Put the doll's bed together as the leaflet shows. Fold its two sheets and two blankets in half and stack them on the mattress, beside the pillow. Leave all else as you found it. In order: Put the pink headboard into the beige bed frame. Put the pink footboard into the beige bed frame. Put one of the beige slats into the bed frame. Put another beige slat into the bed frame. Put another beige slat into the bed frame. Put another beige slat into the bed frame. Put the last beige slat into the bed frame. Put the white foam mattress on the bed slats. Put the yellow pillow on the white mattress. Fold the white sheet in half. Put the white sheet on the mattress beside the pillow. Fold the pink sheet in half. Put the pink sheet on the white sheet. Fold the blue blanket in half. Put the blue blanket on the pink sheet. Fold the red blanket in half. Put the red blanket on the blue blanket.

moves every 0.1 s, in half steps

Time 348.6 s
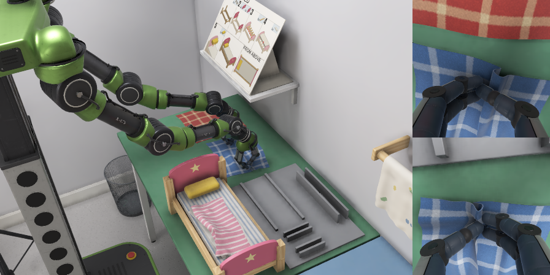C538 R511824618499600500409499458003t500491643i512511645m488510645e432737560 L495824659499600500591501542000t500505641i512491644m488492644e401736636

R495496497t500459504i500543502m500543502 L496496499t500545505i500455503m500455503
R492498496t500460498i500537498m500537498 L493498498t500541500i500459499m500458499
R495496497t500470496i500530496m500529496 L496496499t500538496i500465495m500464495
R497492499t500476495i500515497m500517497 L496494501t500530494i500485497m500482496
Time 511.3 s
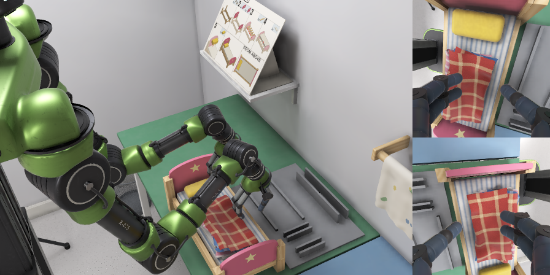C538 R507769503484598493411482459055t500463646i512536647m488535647e443730439 L488769546484598491586518549055t500537645i512465646m488465646e401732521

R478462484504500488500m500504500 L474462492508500487500t500504500
R478462484506500487500t500495500i500505500m500505500 L472462492508500487500t500504500i500495500m500495500
R475462483506500487500m500504500 L470462493507500489500t500504500i500496500
R475464483506500487500t500495500i500505500m500505500 L470462491507502489500t500505500i500495500m500495500
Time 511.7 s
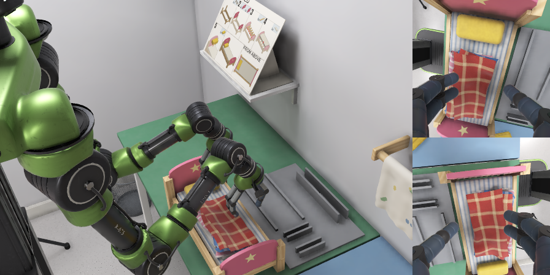C538 R504763501491600496410491458065t500458646i512540647m488540647e439732434 L483763545492600495587509549065t500542645i512459647m488460646e394734519

R475466483504500488500m500504500 L472464490507502489500
R478468484505500490500t500495500i500505500m500505500 L474468492505500490500t500505500i500495500m500495500
R480472485503500491500i500504500m500504500 L477472493506500492500
R483478487504500492500t500496500i500504500m500504500 L479476494504500492500t500504500i500496500m500496500
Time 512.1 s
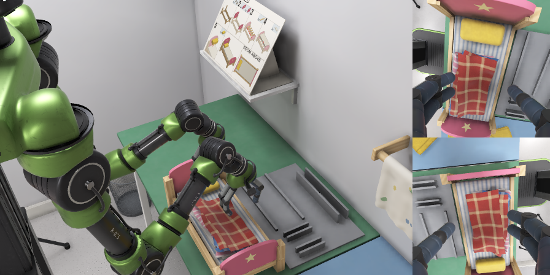C538 R500758499498600499409497458075t500453646i512546647m488546647e435734431 L480758544498600499587503549075t500547645i512455647m488455646e389736517

R486482490i500503500m500503500 L484482495i500497500m500497500
R489486493501500497500 L489486497503500497500
R494490496501500497500 L493490498501500497500
hold
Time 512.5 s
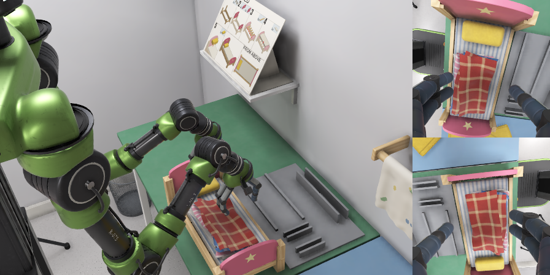C538 R499756498500600500409500458079t500451646i512548647m488548647e433734429 L478756543500600500587500549079t500549645i512452647m488452646e386736516

R497498497
hold
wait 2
R497500499
R496504499
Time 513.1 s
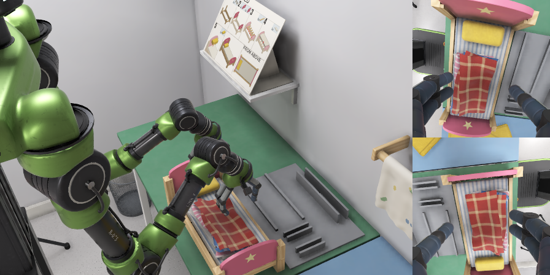C538 R499756497500600500409500458079t500451646i512548647m488548647e433735429 L478755543500600500587500549079t500549645i512452647m488452646e386736516

R492508496
R490512495498500501500
R487518494499500503500
R485522492
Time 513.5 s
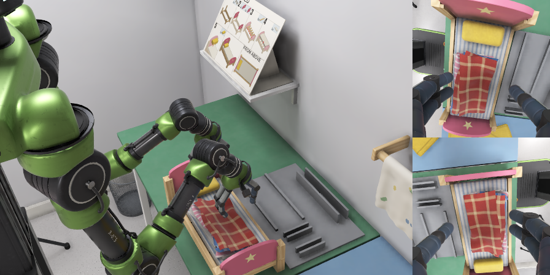C538 R498758497499600499409499458079t500451646i512548647m488548647e432735428 L478755543500600500587500549079t500549645i512452647m488452646e386736516

R482528491499500503500
R482530489499500503500
R480532490499500503500
R480532490499500503500
